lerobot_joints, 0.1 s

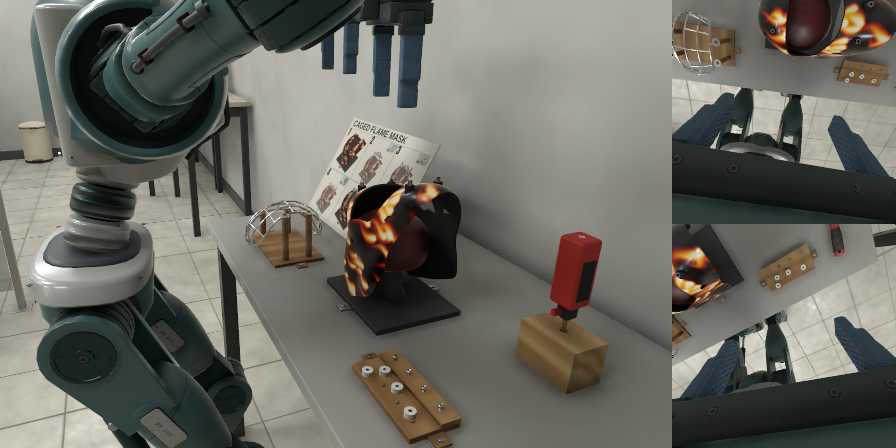R joints 133 68 -99 119 120 -109 64, 324 -289 429, 1 -1 -100, -15 -99 0, 102. L joints 124 13 -88 96 -56 96 -95, 348 -13 444, 0 0 -100, 1 -100 0, 101. Torso joints 404. Base. Camera 66 -847 489, 30 89 -35, 95 -32 2
{"right_j1.pos": 133.5, "right_j2.pos": 67.9, "right_j3.pos": -98.8, "right_j4.pos": 119.5, "right_j5.pos": 119.9, "right_j6.pos": -109.0, "right_j7.pos": 64.2, "right_grip.pos": 93, "left_j1.pos": 123.6, "left_j2.pos": 13.4, "left_j3.pos": -87.9, "left_j4.pos": 95.6, "left_j5.pos": -56.3, "left_j6.pos": 96.1, "left_j7.pos": -94.9, "left_grip.pos": 92, "t1.pos": 404.0, "forward.pos": 0.0, "left.pos": 0.0, "turn_left.pos": 0.0}

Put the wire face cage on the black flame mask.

{"right_j1.pos": 127.1, "right_j2.pos": 71.1, "right_j3.pos": -100.8, "right_j4.pos": 125.2, "right_j5.pos": 113.4, "right_j6.pos": -102.8, "right_j7.pos": 62.2, "right_grip.pos": 61, "left_j1.pos": 120.9, "left_j2.pos": 21.6, "left_j3.pos": -89.2, "left_j4.pos": 105.9, "left_j5.pos": -59.1, "left_j6.pos": 93.6, "left_j7.pos": -93.6, "left_grip.pos": 60, "t1.pos": 404.0, "forward.pos": 0.2, "left.pos": 0.1, "turn_left.pos": 0.0}
